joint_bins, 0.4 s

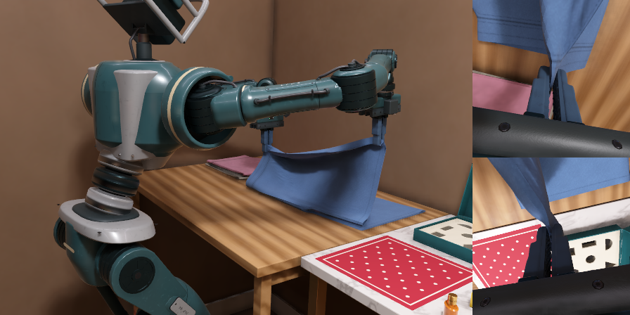R joints 107 54 -96 80 -84 95 -57, 530 -357 996, 7 0 -100, 99 -13 7, 4. L joints 82 18 -75 75 79 -98 -43, 540 75 900, 2 -2 -100, -99 14 -2, 6. Torso joints 324. Base. Camera -562 -1023 1227, 64 73 -23, 75 -66 2

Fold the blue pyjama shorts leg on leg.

116 113 127 100 120 111 115 0 127 120 126 108 122 136 117 17 128 128 128 128
